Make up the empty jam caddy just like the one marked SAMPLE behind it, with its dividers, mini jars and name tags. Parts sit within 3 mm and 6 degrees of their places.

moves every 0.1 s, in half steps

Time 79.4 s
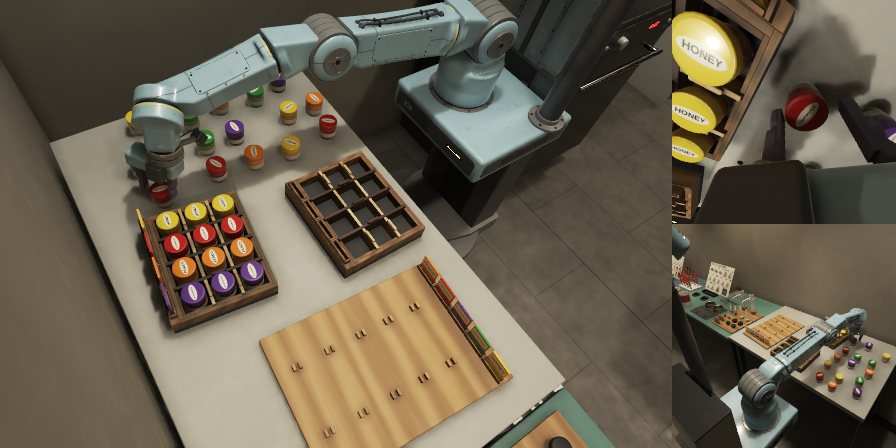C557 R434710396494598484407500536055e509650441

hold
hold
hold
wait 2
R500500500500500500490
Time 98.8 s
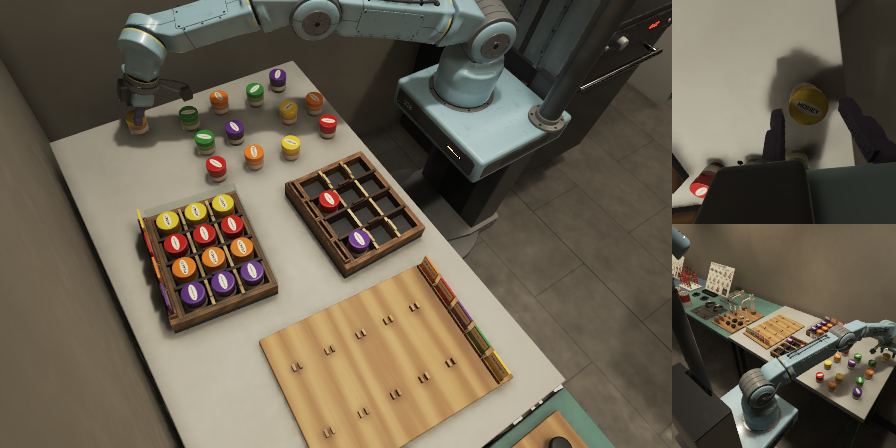C557 R409707442472595487456500590055e502644464

R498516503
R496510505
R496506505
hold
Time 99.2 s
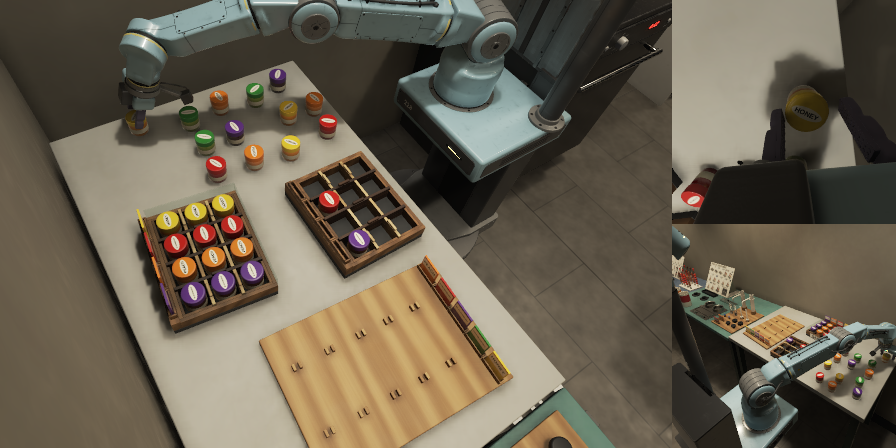C557 R408710443472595487456499590055e502647464

hold
R501500498500500500479
hold
R500500500
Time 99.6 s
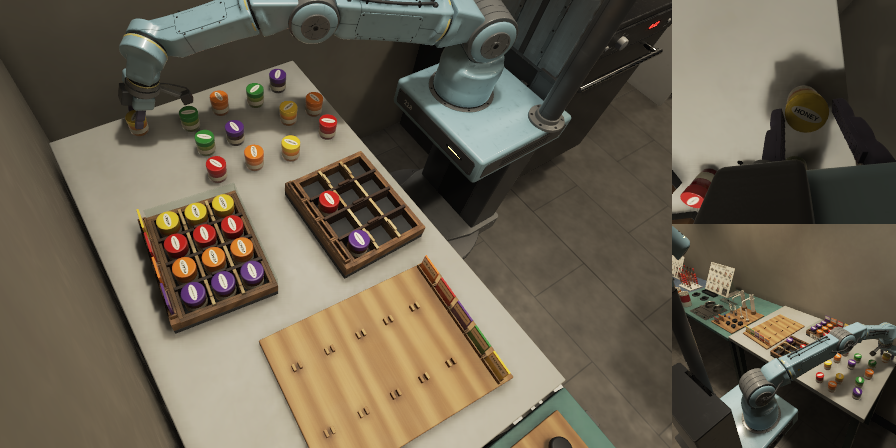C557 R409710443472595487456499590048e502647464

hold
hold
hold
hold
R500500500500500500490
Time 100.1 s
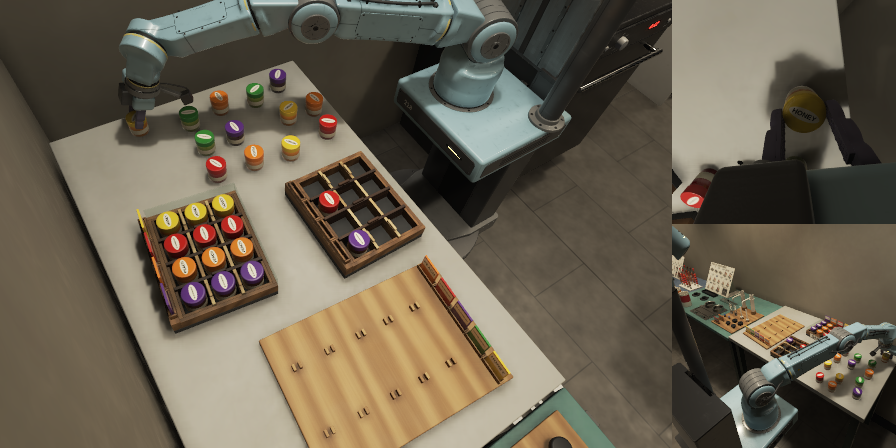C557 R408710443472595487456500590041e502647464

hold
hold
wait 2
R500488500
R504474498
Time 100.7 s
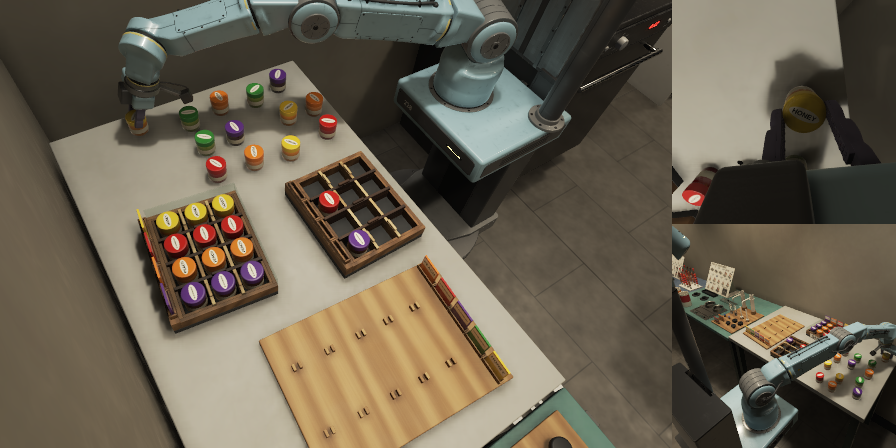C557 R408710443472595487456500590041e502646464

R522460491500494500500
R545454483501490498500
R565456476501486498500
R577466470501484498500
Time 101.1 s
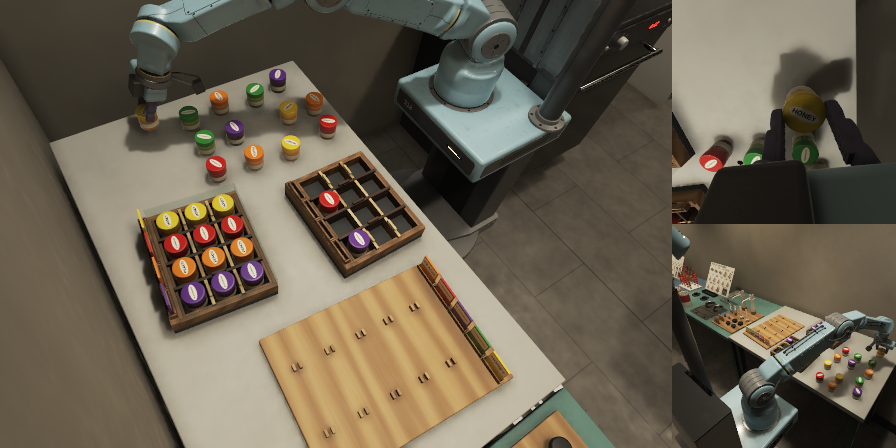C557 R419700439474595485449500586041e507628463

R588474468501482498500
R600478462501478498500
R610480460501476498500
R614482457501476498500
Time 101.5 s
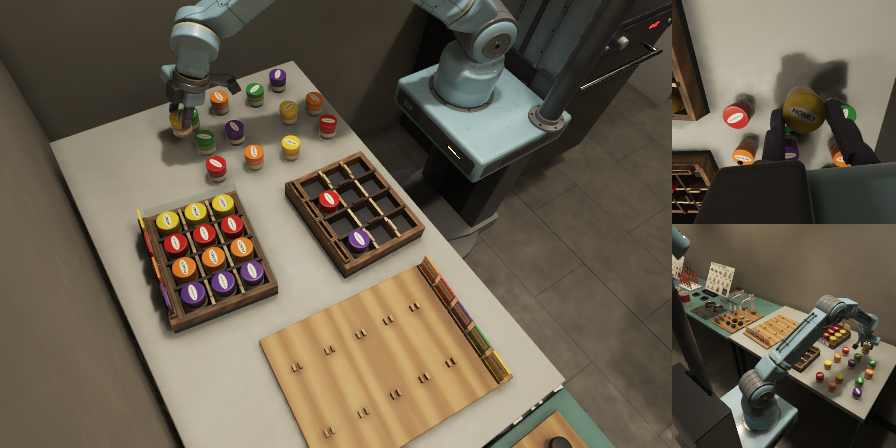C557 R441696430477595481436499577041e518608462

R614486457501476498500
R614488457501476498500
R614490457500476500500
R614492457500474500500
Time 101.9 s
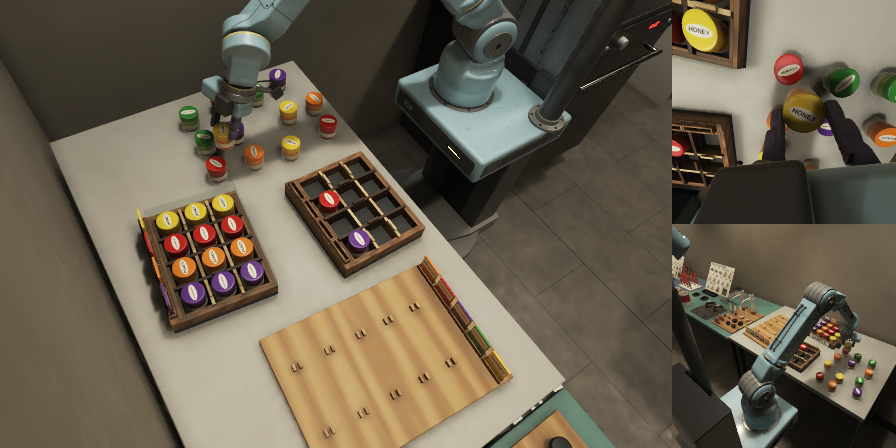C557 R466693421480595478423499564041e530593461

R614494457498474499500
R614494457498476499500
R613494459500476500500
R615498456500476500500
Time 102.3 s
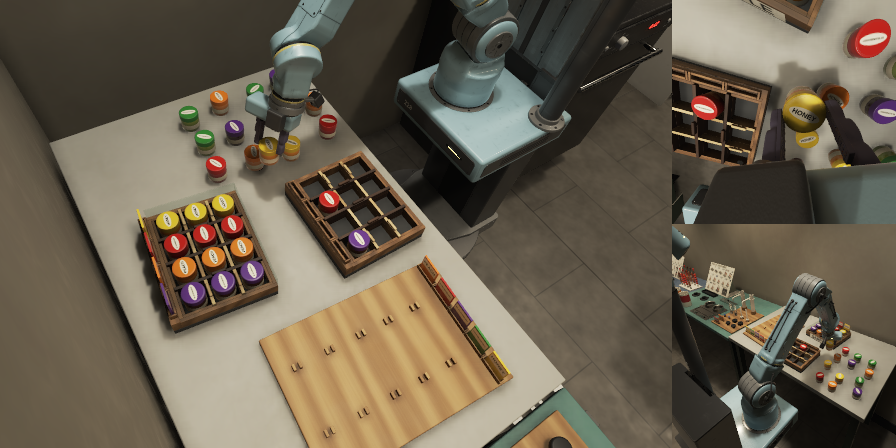C557 R491692411485595474412499548041e541585460

R608500458499478502500
R596502464499484502500
R579504471498490499500
R549506481
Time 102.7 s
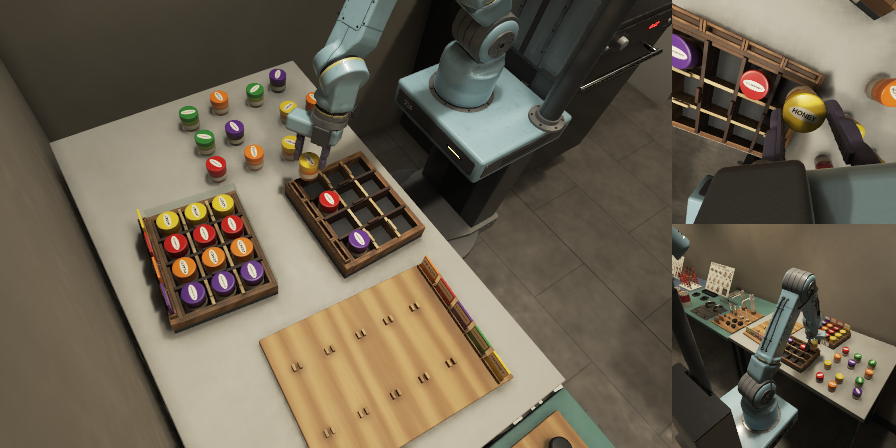C557 R510693404487595472408499539041e549580457

R523506492
R510504497
R506502499
hold
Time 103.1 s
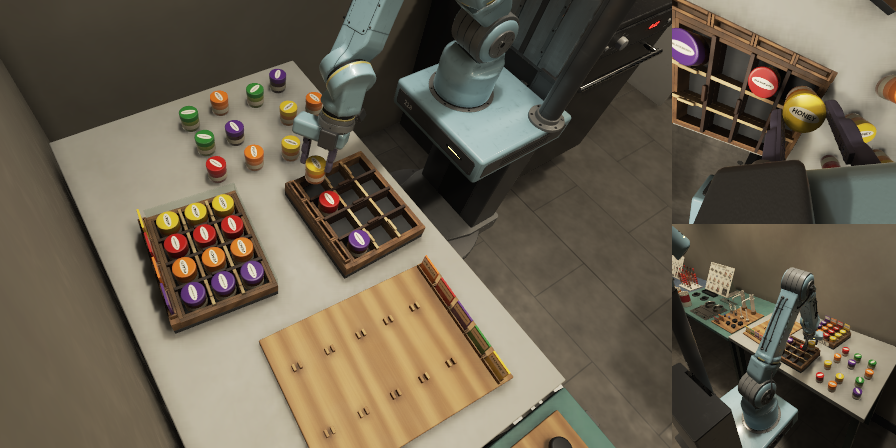C557 R512693403488595471408500539041e550580456

hold
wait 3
R501508498
R501518498
R501530498
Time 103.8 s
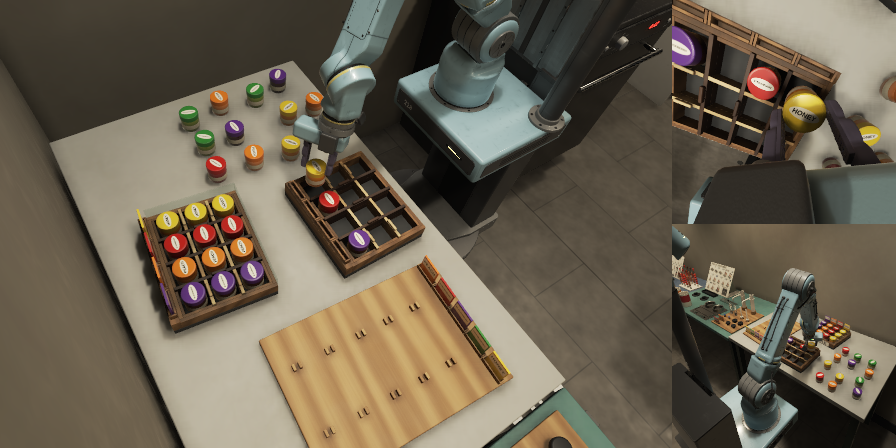C557 R512696403488595472408500539041e549581455

R500538500
R500542500
R500542500
R500532500
